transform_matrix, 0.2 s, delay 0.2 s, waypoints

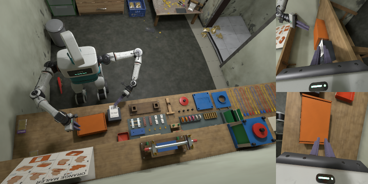R 612 -83 908, 17 26 -95, 98 -6 16, 20. L 455 252 846, 56 -78 -28, -42 3 -91, 13. Base. Camera 927 197 2326, -34 18 -92, 23 97 10
right matrix: 0.015 0.985 0.173 0.612 0.965 -0.060 0.256 -0.083 0.262 0.163 -0.951 0.908; gripper: 0.020
left matrix: -0.717 -0.418 0.558 0.455 -0.624 0.029 -0.781 0.252 0.310 -0.908 -0.282 0.846; gripper: 0.013
base: 0.000 0.000 0.000

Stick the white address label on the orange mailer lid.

right matrix: 0.019 0.983 0.180 0.612 0.967 -0.064 0.245 -0.082 0.252 0.170 -0.953 0.908; gripper: 0.000
left matrix: -0.719 -0.425 0.550 0.449 -0.618 0.029 -0.785 0.253 0.318 -0.905 -0.284 0.877; gripper: 0.000
